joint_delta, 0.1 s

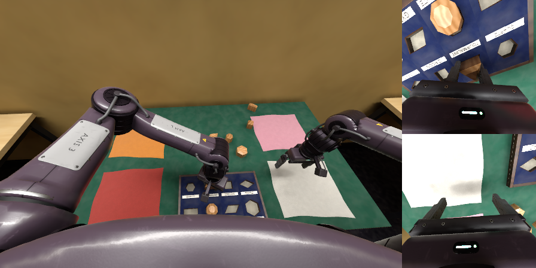R joints 77 81 -97 108 -71 -8 116, 379 -401 909, 0 0 -100, 0 100 0, 110. L joints 83 0 -117 100 -64 -12 162, 309 -47 848, 0 0 -100, 45 89 0, 40. Torso joints 804. Base. Head 0 54. Camera 128 -3 1504, 58 0 -82, 0 -100 0

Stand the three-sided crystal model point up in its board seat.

L496499497495503497496494 B500500500 E499500
